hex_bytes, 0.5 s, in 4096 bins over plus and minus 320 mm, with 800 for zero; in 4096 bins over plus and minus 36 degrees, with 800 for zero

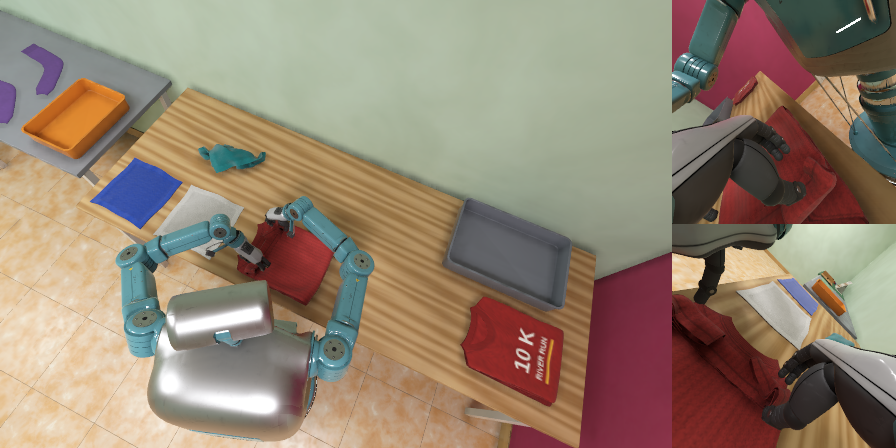R -131 1221 579, 5 100 -2, -91 5 42, 45, tips 15 17 125, 21 77 125, 4 77 125. L -205 1221 418, 5 100 -2, -91 5 42, 45, tips 15 -17 124, 21 -77 125, 4 -77 125. Base. Camera 1296, 7 90 44, 100 -8 0

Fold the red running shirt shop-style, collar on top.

7FD6E27F67507FF801C0480784B7F48007CA7FA8007DA7FA7E96DE7F475B80C7FCBEC8017B77F47F98357FA8008207FA800800800
